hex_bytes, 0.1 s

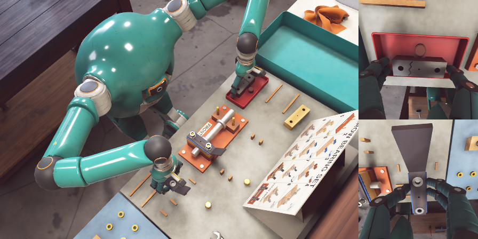R -146 1070 391, 0 100 0, -67 -1 -74, 30, tips 0 -24 145, 12 23 146, -12 23 146. L 132 1178 824, 0 100 1, -67 1 -74, 118, tips 0 68 145, 12 -67 147, -12 -67 147. Base. Camera 1209, -9 86 49, 99 11 0

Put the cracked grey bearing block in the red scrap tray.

800800800800800800E0C8008008008008008008008008008007FF799800800800115800800800800800800800800800800800800
